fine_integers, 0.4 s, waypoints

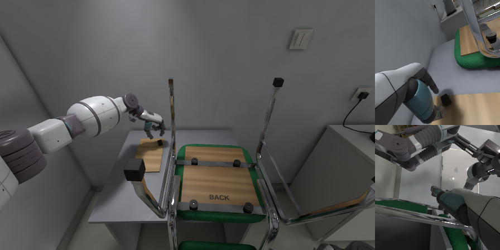R 441 -319 696, 62 69 -37, -61 72 33, 0, tips 83 118 98, 33 101 130, 7 105 137. L 934 182 825, -1 0 -100, -46 89 1, 21, tips 22 -29 153, 23 -87 155, 9 -54 93. Base. Head 0 35. Camera 228 0 1399, 81 0 -58, 0 -100 0
44119,-31936,69595,-4829,19789,7842,0,8290,11795,9833,3313,10107,12953,717,10501,13707,93413,18158,82498,7405,-30394,-83,2142,2166,-2871,15306,2257,-8720,15482,866,-5387,9255,0,0,0,13,6187

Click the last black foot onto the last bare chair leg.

44079,-31928,69627,-4830,19776,7845,0,8366,11800,9864,3347,10124,12993,721,10519,13712,93268,16623,77983,7583,-30508,65,2115,2146,-2884,15295,2231,-8677,15447,859,-5403,9202,9,-2,-1,9,6192
